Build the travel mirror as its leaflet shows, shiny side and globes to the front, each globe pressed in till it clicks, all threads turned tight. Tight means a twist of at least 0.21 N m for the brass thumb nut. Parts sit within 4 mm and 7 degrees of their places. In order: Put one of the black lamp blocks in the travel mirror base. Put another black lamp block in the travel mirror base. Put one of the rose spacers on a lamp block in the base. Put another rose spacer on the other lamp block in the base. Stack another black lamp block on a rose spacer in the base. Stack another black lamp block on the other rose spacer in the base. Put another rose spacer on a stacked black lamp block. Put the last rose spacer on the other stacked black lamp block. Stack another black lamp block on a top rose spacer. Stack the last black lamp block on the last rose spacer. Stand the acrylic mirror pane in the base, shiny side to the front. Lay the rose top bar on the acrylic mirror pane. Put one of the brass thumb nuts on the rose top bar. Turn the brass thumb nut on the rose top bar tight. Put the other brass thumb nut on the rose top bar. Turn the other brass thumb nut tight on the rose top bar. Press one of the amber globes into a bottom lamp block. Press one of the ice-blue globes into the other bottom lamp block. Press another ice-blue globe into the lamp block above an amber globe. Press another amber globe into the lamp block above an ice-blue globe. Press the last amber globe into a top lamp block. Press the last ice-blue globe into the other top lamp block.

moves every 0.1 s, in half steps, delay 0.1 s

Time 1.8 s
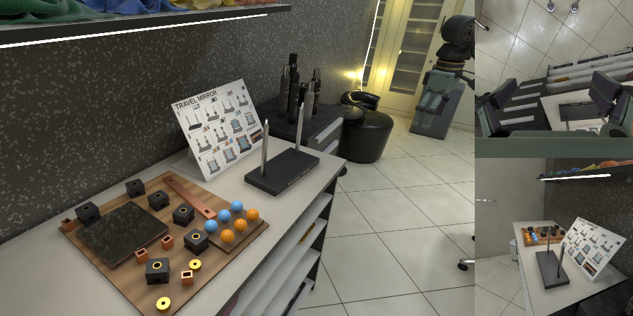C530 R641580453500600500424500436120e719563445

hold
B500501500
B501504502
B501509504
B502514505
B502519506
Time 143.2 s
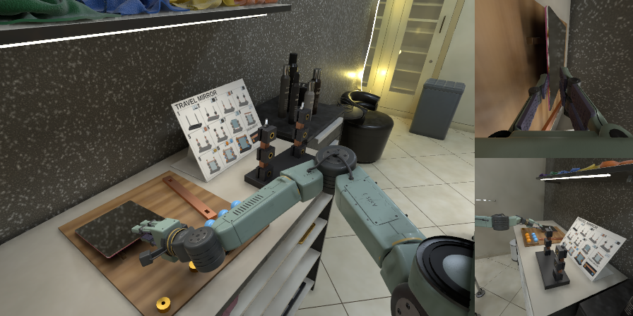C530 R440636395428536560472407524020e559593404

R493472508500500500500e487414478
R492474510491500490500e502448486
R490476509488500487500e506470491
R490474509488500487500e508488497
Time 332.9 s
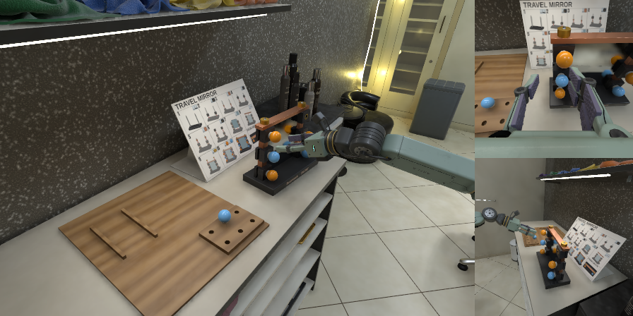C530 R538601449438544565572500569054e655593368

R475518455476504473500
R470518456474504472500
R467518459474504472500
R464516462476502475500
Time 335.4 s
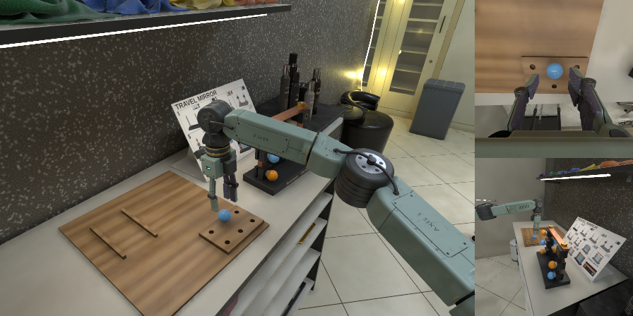C530 R490627418506600494564500577054e564581377

R504544500
R503542497
R503538497
R503528499502500501471
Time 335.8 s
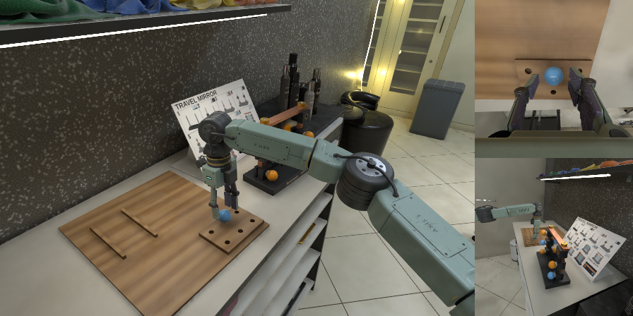C530 R491635417507600495564500577054e566584379

R500516500
R500508500
hold
hold
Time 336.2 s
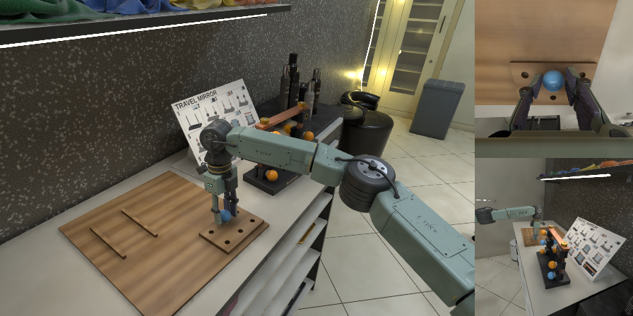C530 R491639417507600496564499577039e568586380

hold
R500480500
R502456501499500502500
R515440506497498507500
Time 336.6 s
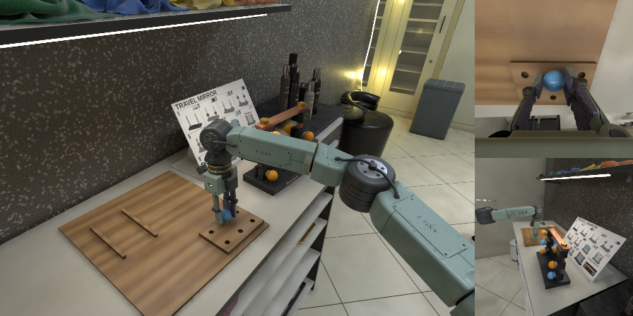C530 R491638417507600495564499577035e567585379

R533438514495494513500
R556458523492490520500
R570474529491488529500
R575484534493488534500
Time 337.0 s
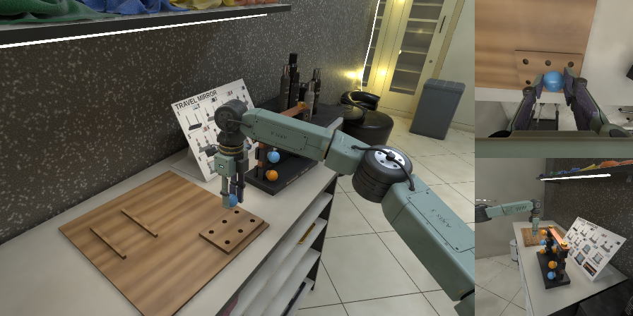C530 R498626420498600493560507580035e578581382

R574484536495488535500
R571484537497488533500
R570484541499490534500
R567484542501492535500
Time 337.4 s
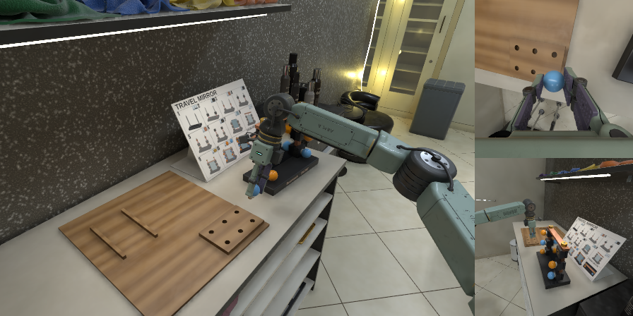C530 R515622428473596488548524584034e603585386

R565484542504494534500
R564484543505496535500
R561484546508498533500
R562484549512502535500
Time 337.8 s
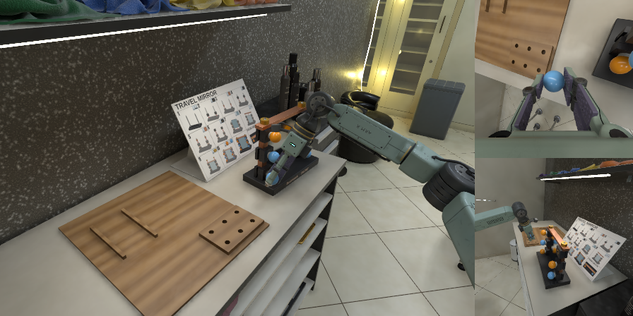C530 R529619437450586488536533587034e622593384

R560484550512504533500
R558484549515504532500
R556484553518506531500
R555482555518510529500
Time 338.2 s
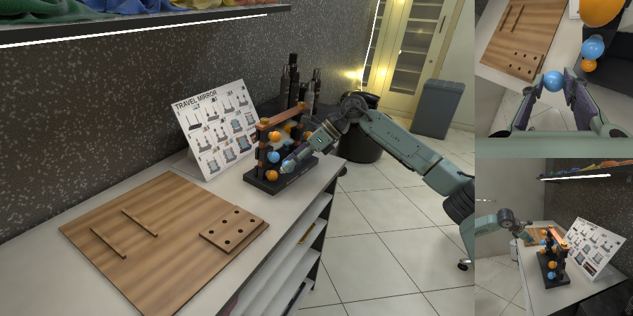C530 R542615448430571497529532590034e635602381

R553482556519512527500
R549482554522514526500
R547484556520514525500
R546484557521516523500
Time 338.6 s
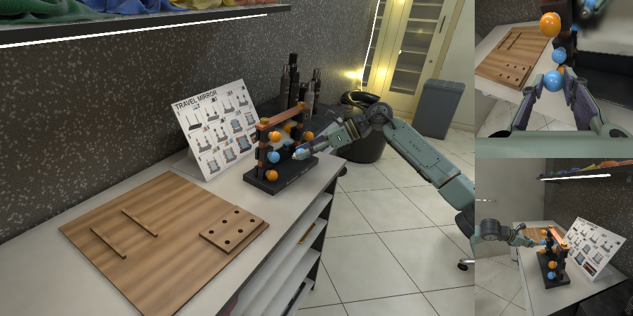C530 R554611460417554513530525592034e642611377

R547484560521520522500
R543482558522522520500
R542482560523524518500
R540484561524524516500
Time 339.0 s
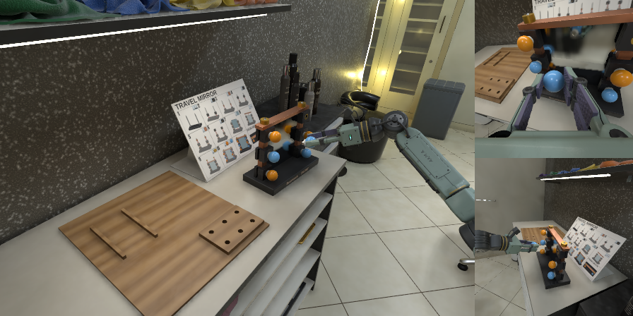C530 R564607473412535532539516591034e645619374

R541484564523526513500
R536484564521528511500
R532484565520528510500
R521488565519526508500
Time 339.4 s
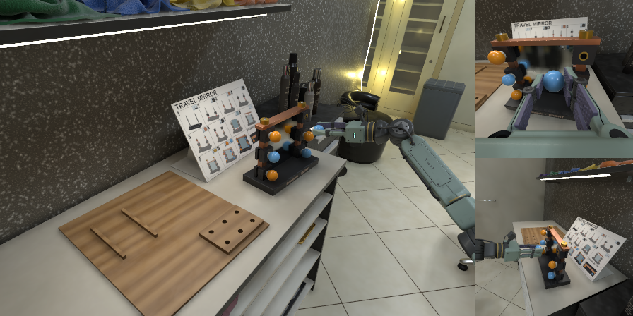C530 R573603487418519553555506583034e645624373

R509490562515524506500
R493494549509516504500
R483500532504508502500
R484500517
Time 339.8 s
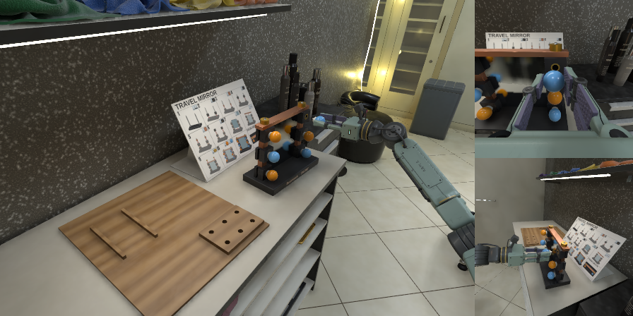C530 R576601500426509567567500574034e640625375

hold
hold
R500500500
hold
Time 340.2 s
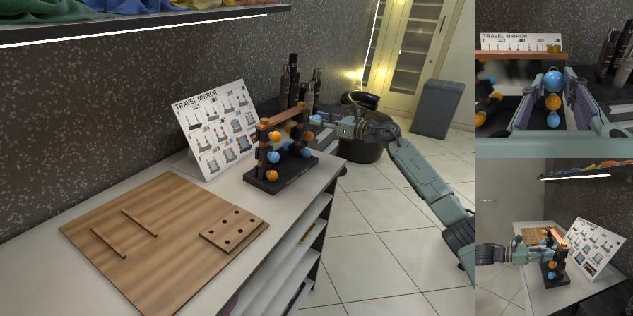C530 R574601502427509568568500573034e638624376

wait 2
R498500499
R492498503
R479498515
R468500526
R475502520499500502500
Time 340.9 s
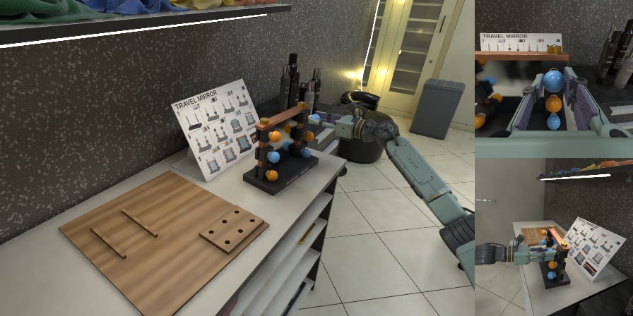C530 R572601504427509568568500573034e635623378

hold
R492502503
hold
hold
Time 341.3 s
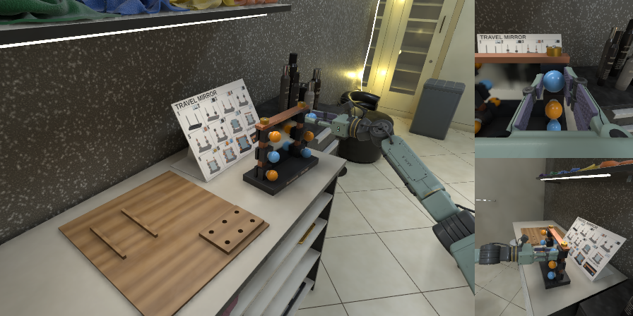C530 R570601506428508569569500573034e633622379

R498502499
R502502496
R502500496
R502500496
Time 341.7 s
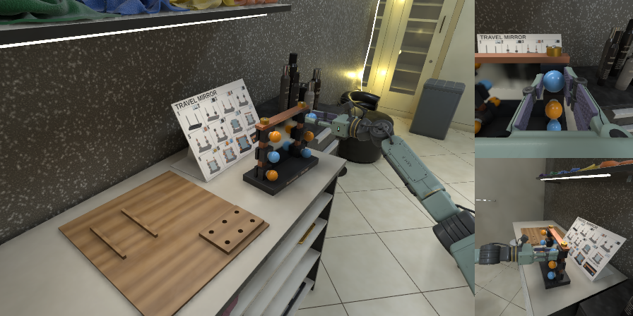C530 R570601506428508569569500573034e633622379

hold
hold
hold
R502500496500498500513
hold
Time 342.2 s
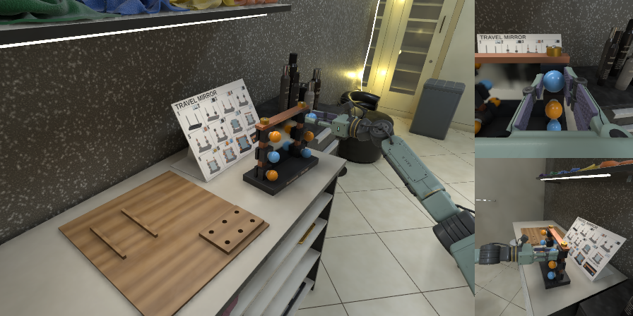C530 R570601506428508569569500573034e633622379

hold
hold
hold
hold
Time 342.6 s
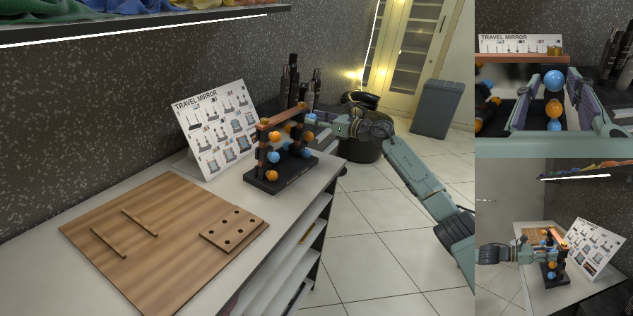C530 R570601505427508568568500573048e633622379

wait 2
R513498488
R528496474500500500540
R543494463500500500540
R548490455500500500540
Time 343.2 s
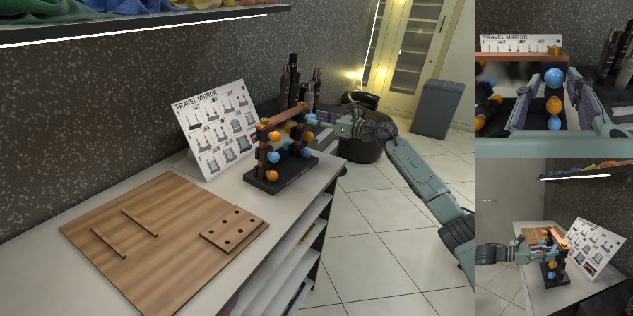C530 R573601502427508568568500573049e637624377

R549486453500500500535
R543484457
R534486469
R522490479
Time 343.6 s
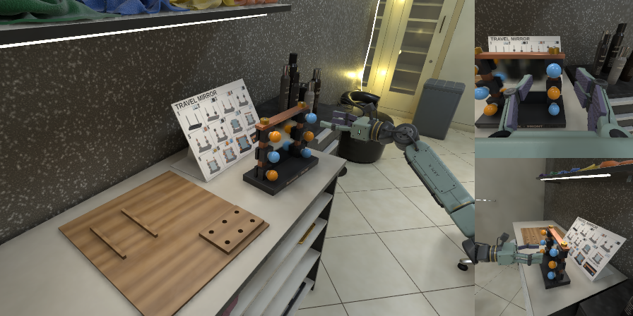C530 R584598493428508569569500572080e648627369

R511494489
hold
hold
hold
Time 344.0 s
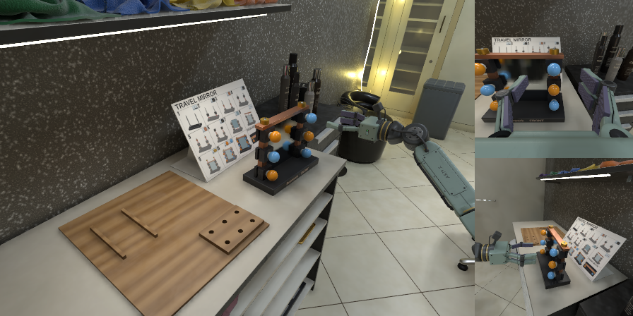C530 R587597490427508568569500573090e651627367

hold
hold
hold
hold
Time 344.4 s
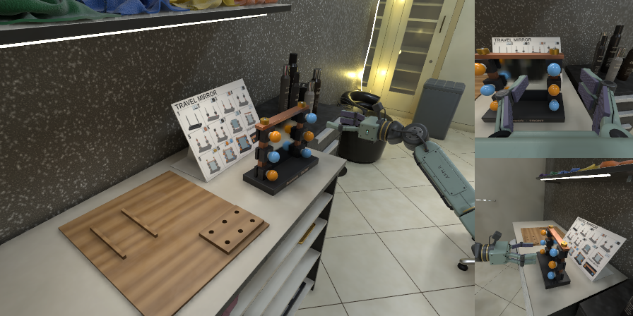C530 R587597490427508568568500573090e651627367

hold
hold
hold
hold
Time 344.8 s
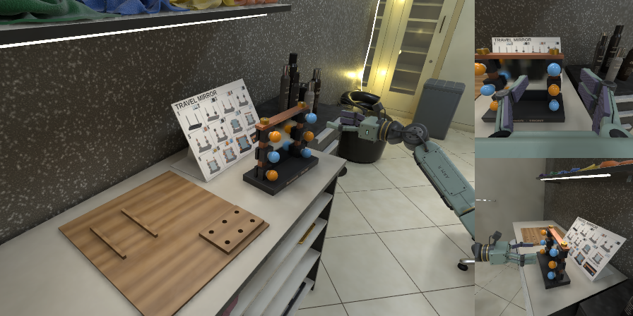C530 R587597490427508568568500573090e651627367

done
